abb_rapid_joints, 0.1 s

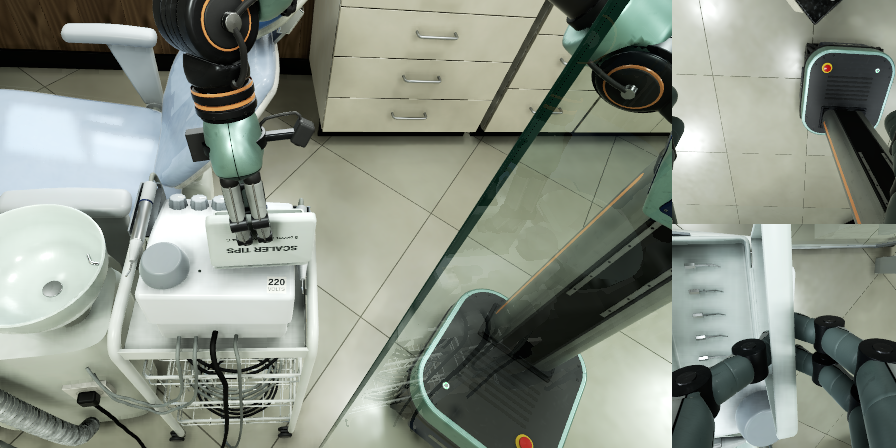R joints -18 114 86 -43 69 122, 473 -502 989, 12 34 -93, 67 67 33, 0, tips 0 -7 145, 12 8 146, -12 7 146. L joints 13 121 139 -59 77 -49, 314 325 1047, 0 0 -100, 0 -100 0, 126, tips 0 75 145, 12 -74 147, -12 -74 147. Torso joints 622. Camera 687 -294 1424, -53 -26 -81, -59 79 13
T_ROB_R: MoveAbsJ [-18.2,113.9,85.6,-43.2,69.1,122.1], vmax, fine, tool0;
T_ROB_R: g_MoveTo 0.0;
T_ROB_R: Set_thumb [0.0,-7.4,144.6];
T_ROB_R: Set_index [11.5,8.1,146.1];
T_ROB_R: Set_middle [-11.5,7.3,146.1];
T_ROB_L: MoveAbsJ [12.8,121.2,138.7,-59.1,76.5,-48.6], vmax, fine, tool0;
T_ROB_L: g_MoveTo 126.1;
T_ROB_L: Set_thumb [0.0,75.1,145.4];
T_ROB_L: Set_index [11.5,-74.1,146.5];
T_ROB_L: Set_middle [-11.5,-74.1,146.5];
Set_torso [622.3];

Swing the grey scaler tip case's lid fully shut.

T_ROB_R: MoveAbsJ [-19.8,115.9,85.7,-40.8,67.7,121.7], vmax, fine, tool0;
T_ROB_R: g_MoveTo 0.3;
T_ROB_R: Set_thumb [0.0,14.7,131.6];
T_ROB_R: Set_index [11.5,-10.2,136.7];
T_ROB_R: Set_middle [-11.5,-10.6,137.5];
T_ROB_L: MoveAbsJ [12.8,121.0,138.7,-59.2,76.7,-48.6], vmax, fine, tool0;
